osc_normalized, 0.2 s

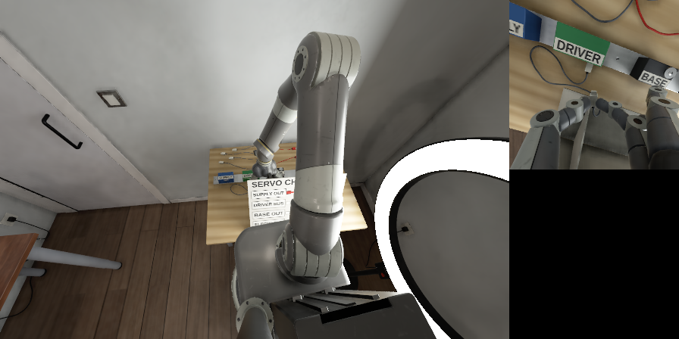R 445 18 95, -5 2 -100, 20 -98 -3, 7, tips 0 -18 175, 30 102 174, 0 13 177, -30 95 176. Base. Camera 8 144 939, 52 -10 -85, -19 -98 0

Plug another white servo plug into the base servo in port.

[0.005, -0.244, -0.099, 0.011, -0.025, -0.278, 1.00, 0.000, 0.000, 0.000, 0.000, 0.000, 0.000, 0.000, 0.000, 0.000, 0.000, 0.000, 0.000, 0.000, 0.000, 0.000]
